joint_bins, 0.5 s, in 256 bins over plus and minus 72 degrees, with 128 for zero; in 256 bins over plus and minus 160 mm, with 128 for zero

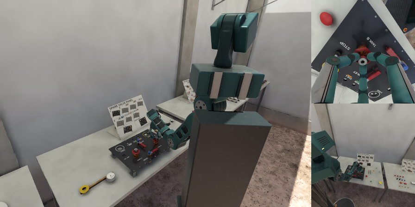R joints -35 24 83 -35 -88 -121, 494 213 128, -1 0 -100, -88 48 1, 23, tips 0 -19 152, 17 10 152, -17 10 152. Torso joints 796. Base. Camera -559 230 899, 91 0 -42, 2 -100 4

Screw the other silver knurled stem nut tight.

136 120 141 165 151 63 26 128 132 128 125 127 128 130 127 128 128 128 128 128
